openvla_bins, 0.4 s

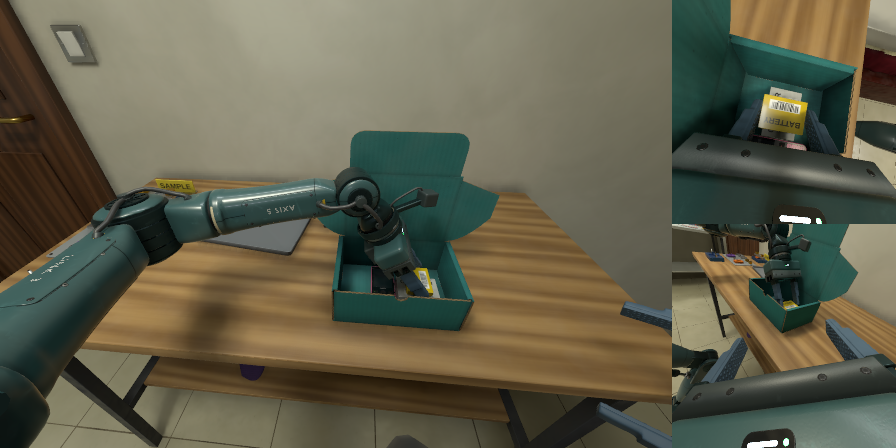R 309 145 280, -67 -20 71, 58 -74 34, 110. L 149 96 481, 57 69 44, -9 58 -81, 59. Base. Camera 411, 0 -81 -58

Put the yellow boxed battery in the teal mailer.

128 128 128 128 128 128 255 131 141 137 128 129 127 129 128 128 128
